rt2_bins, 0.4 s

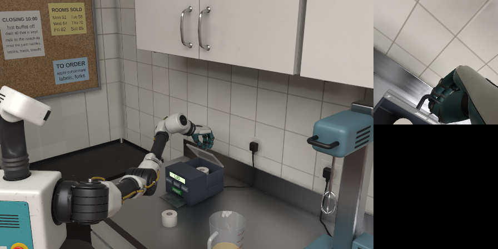R 721 -477 209, 25 -25 -94, 66 -66 35, 0, tips 15 41 123, 21 52 125, 4 52 124, -13 53 122, -27 50 110. Camera -867 -512 840, 95 7 -32, 7 -100 0

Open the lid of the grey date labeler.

0 131 125 130 131 129 128 255 127 119 131 128 135 129 128 131 129 127 133 129 128 130 128
